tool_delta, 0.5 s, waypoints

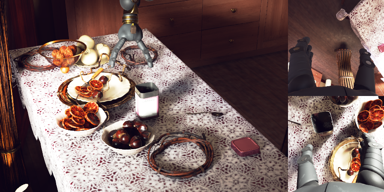R -65 756 1617, 0 88 -47, -97 -12 -21, 126, tips 0 -75 145, 23 74 147, 0 74 147, -23 74 147. L 660 665 1030, 0 100 0, -91 0 41, 126, tips 0 76 145, 23 -74 147, 0 -74 147, -23 -74 147. Camera 931, -1 48 88, 100 2 0

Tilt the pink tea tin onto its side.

R539476476521534493500t500500500i500500500m500500500r500500500 L500500500
